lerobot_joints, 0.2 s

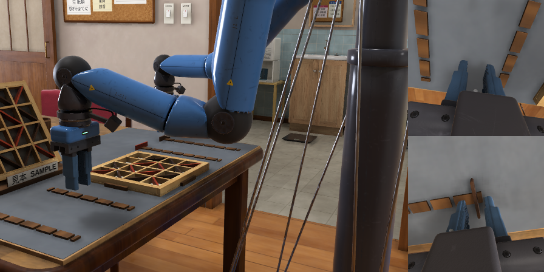R joints 12 36 52 0 -87 -102, 625 -333 769, 0 0 -100, 100 1 0, 27. L joints 17 0 109 0 -110 -16, 417 318 802, 0 0 -100, 1 -100 0, 26. Torso joints 652. Base. Camera -249 1004 1120, 46 -86 -23, -88 -47 1
{"right_j1.pos": 12.1, "right_j2.pos": 35.8, "right_j3.pos": 51.6, "right_j4.pos": -0.1, "right_j5.pos": -87.5, "right_j6.pos": -102.5, "right_grip.pos": 28, "left_j1.pos": 16.9, "left_j2.pos": 0.5, "left_j3.pos": 109.2, "left_j4.pos": 0.0, "left_j5.pos": -109.5, "left_j6.pos": -16.5, "left_grip.pos": 28, "t1.pos": 651.7, "forward.pos": 0.0, "left.pos": 0.0, "turn_left.pos": 0.0}

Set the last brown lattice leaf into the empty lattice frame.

{"right_j1.pos": 11.9, "right_j2.pos": 36.5, "right_j3.pos": 47.5, "right_j4.pos": -0.1, "right_j5.pos": -84.2, "right_j6.pos": -102.3, "right_grip.pos": 28, "left_j1.pos": 16.9, "left_j2.pos": 0.5, "left_j3.pos": 109.2, "left_j4.pos": 0.0, "left_j5.pos": -109.5, "left_j6.pos": -16.5, "left_grip.pos": 28, "t1.pos": 651.7, "forward.pos": 0.2, "left.pos": -0.1, "turn_left.pos": 0.0}
